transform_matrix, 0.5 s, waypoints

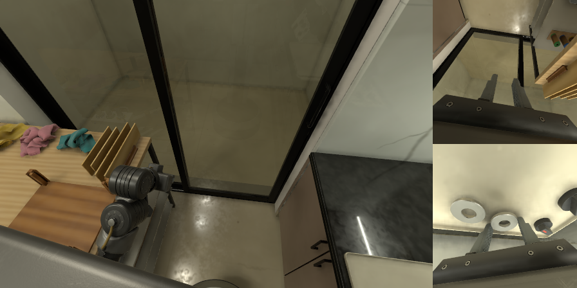R 284 -818 26, 26 -33 -91, 78 62 0, 54. L 420 270 189, 56 0 -83, -1 100 0, 32. Base. Camera 125 18 771, 63 16 -76, 25 -97 0
right matrix: -0.564 0.783 0.264 0.284 0.709 0.622 -0.332 -0.818 -0.424 0.000 -0.906 0.026; gripper: 0.054
left matrix: -0.828 -0.008 0.561 0.420 -0.007 1.000 0.004 0.270 -0.561 0.000 -0.828 0.189; gripper: 0.032
base: 0.000 0.000 0.000

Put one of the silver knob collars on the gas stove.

right matrix: -0.645 0.689 0.331 0.306 0.619 0.725 -0.303 -0.740 -0.448 0.010 -0.894 0.086; gripper: 0.049
left matrix: -0.827 0.000 0.562 0.419 -0.001 1.000 -0.002 0.270 -0.562 -0.002 -0.827 0.189
base: 0.000 0.000 0.001
